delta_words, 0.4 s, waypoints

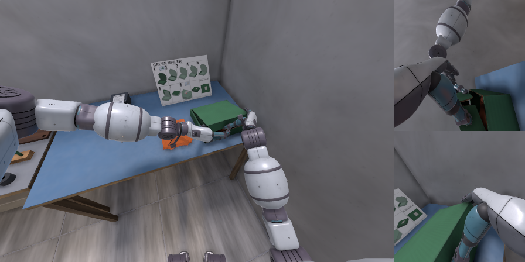R 228 537 550, -41 59 70, 82 -9 56, 119, tips 5 -29 142, 32 145 147, 10 130 154. L 93 531 448, 60 45 65, -79 22 58, 119, tips 21 13 150, 30 -129 154, 6 -130 154. Base. Head 0 50. Camera 1457, 0 77 64, 100 0 0

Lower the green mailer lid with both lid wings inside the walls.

R left 3 down 2 away 1 cw 2 tipleft 1 close 1t504499500i498499501m494500501 L right 3 down 3 near 1 cw 1 close 12t500495501i500499500m500500500 B500500500
